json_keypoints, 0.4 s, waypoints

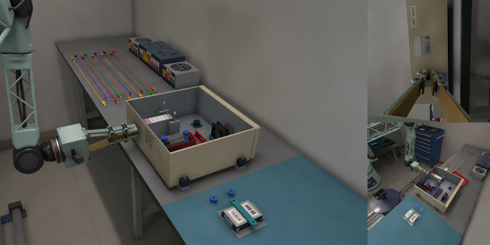R 606 488 890, 100 0 0, 0 18 -98, 13. Base. Camera 283 -414 1512, 44 73 -52, 87 -49 5
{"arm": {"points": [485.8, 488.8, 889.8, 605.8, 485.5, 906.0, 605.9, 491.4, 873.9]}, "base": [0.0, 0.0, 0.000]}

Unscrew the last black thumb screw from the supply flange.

{"arm": {"points": [485.0, 489.9, 896.2, 605.0, 495.5, 908.6, 605.1, 483.2, 884.4]}}
